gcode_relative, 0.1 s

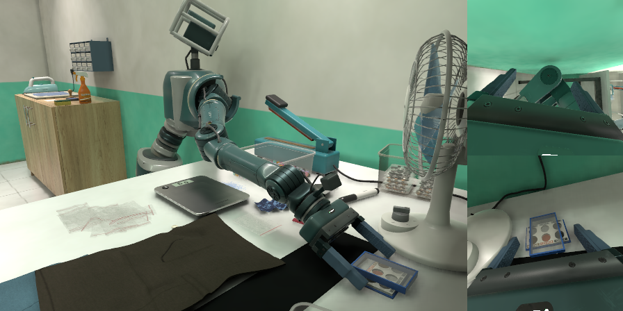R 135 -970 768, 44 -77 -47, -87 -49 -1, 110. L 79 344 416, 80 -57 -18, -8 -41 91, 110. Base. Camera -238 -1382 1103, 28 92 -27, 96 -30 -1

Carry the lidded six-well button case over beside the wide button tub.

T1 G91 G1 X-0.2 Y-0.7 Z-1.0
